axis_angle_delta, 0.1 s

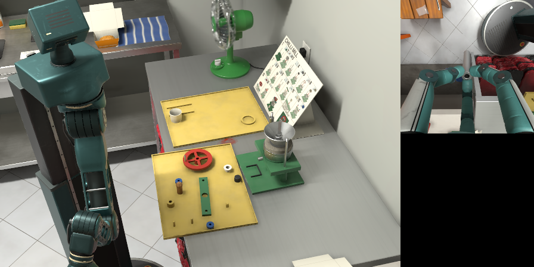R 358 -242 180, 0 0 -100, -46 89 0, 12, tips 0 -14 151, 11 6 152, -13 8 152. Base. Camera 1116 -476 1356, -58 51 -64, 69 73 -4

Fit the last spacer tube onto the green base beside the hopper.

position: -0.1 0.0 0.1; rotation: 0.01 -0.40 0.92 0.3; gripper: 0.0; thumb: 0.0 1.5 -0.8; index: -2.0 -1.1 -1.3; middle: 1.9 -1.1 -1.3
base: -0.1 0.0 3.4
